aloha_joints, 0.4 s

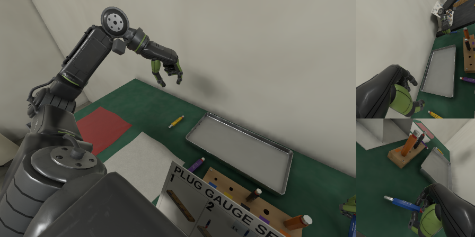R joints 78 56 -99 67 131 -70 -98, 482 -335 34, 1 0 -100, -9 100 0, 4, tips 18 33 106, 18 60 108, 7 44 69, -9 40 61, -21 39 55. L joints 38 72 -5 108 104 -83 -21, 422 331 303, 11 -13 -98, -63 75 -17, 22, tips 15 -21 124, 15 -73 125, 6 -44 74, -10 -40 66, -22 -39 60. Torso joints 463. Base. Camera 87 48 583, 55 41 -73, 60 -80 0
[0.668, 1.248, -0.088, 1.879, 1.821, -1.456, -0.373, 0.23, 0.015, -0.021, 0.124, 0.015, -0.073, 0.125, 0.006, -0.044, 0.074, -0.010, -0.040, 0.066, -0.022, -0.039, 0.060, 1.362, 0.979, -1.723, 1.165, 2.283, -1.229, -1.719, 0.04, 0.018, 0.033, 0.106, 0.018, 0.060, 0.108, 0.007, 0.044, 0.069, -0.009, 0.040, 0.061, -0.021, 0.039, 0.055, 0.463, 0.000, 0.000, 0.000]

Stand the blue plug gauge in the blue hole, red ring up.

[0.668, 1.247, -0.088, 1.878, 1.820, -1.457, -0.374, 0.23, 0.014, -0.021, 0.124, 0.015, -0.073, 0.125, 0.006, -0.044, 0.075, -0.010, -0.041, 0.066, -0.021, -0.039, 0.060, 1.372, 0.992, -1.719, 1.183, 2.278, -1.238, -1.706, 0.01, 0.018, 0.035, 0.105, 0.018, 0.057, 0.106, 0.007, 0.044, 0.067, -0.010, 0.041, 0.059, -0.020, 0.040, 0.055, 0.463, 0.000, 0.000, 0.000]
